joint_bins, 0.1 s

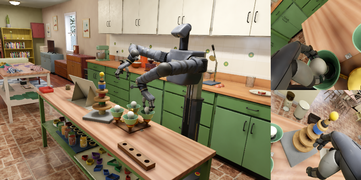R joints 111 53 -105 126 -116 77 -97, 498 -188 331, 0 0 -100, 99 -10 0, 55, tips 14 12 124, 24 82 125, 6 82 125, -10 40 66, -22 39 60. L joints 89 10 -115 98 95 -101 -165, 405 90 140, -1 0 -100, 30 -95 0, 41, tips 14 -18 125, 24 -74 126, 6 -74 125, -10 -43 56, -22 -42 51. Torso joints 743. Base. Camera 1110 1330 663, -42 -87 -26, -90 43 3

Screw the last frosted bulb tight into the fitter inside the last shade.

128 128 128 128 128 128 128 146 128 128 128 128 128 128 128 128 128 128 128 128 128 128 128 126 129 130 125 131 127 131 111 128 131 128 128 126 128 128 127 128 128 128 128 128 128 128 128 128 128 128
